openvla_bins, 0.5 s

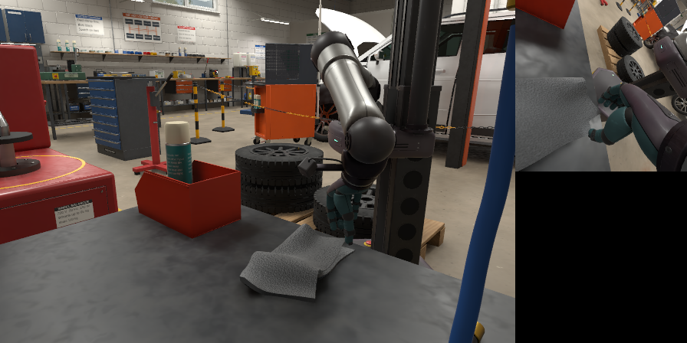R 176 123 746, 11 96 25, -14 -24 96, 57, tips 15 11 124, 21 83 125, 4 83 125, -13 83 122, -28 85 110. Camera 346, 0 -97 -26

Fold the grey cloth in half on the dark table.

128 138 131 130 130 129 160 128 127 128 128 128 128 128 129 128 128 128 128 128 129 128
